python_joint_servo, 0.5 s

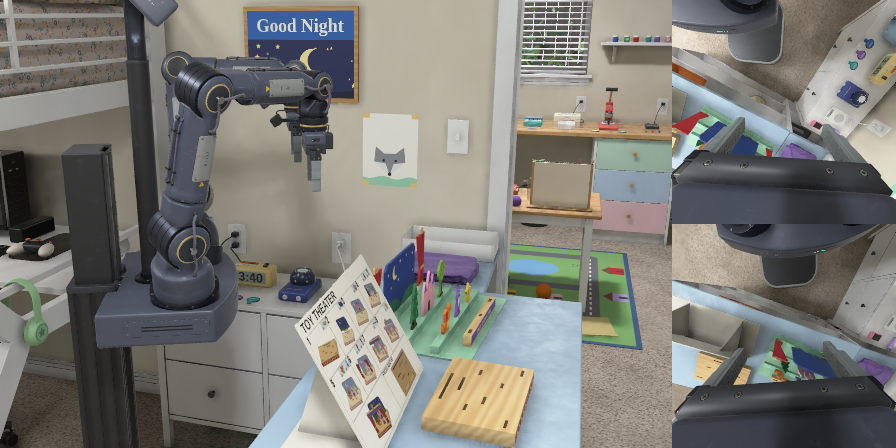R joints -30 15 8 91 -18 88 41, 370 -69 408, 0 0 -100, 0 100 0, 110. L joints -3 -3 5 97 -20 89 8, 351 275 410, 0 0 -100, 0 100 0, 110. Torso joints 571. Base. Camera 221 -1803 789, 11 96 -27, 99 -12 0
right.servo_j([-0.525, 0.255, 0.142, 1.585, -0.308, 1.530, 0.714])
right.gripper.move(0.110)
left.servo_j([-0.047, -0.056, 0.079, 1.690, -0.342, 1.555, 0.140])
left.gripper.move(0.110)
torso.move(0.571)
base.move(0.000, 0.000, 0.000)

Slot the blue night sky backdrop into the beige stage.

left.servo_j([-0.047, -0.055, 0.080, 1.689, -0.342, 1.556, 0.141])
base.move(0.013, -0.037, 0.315)
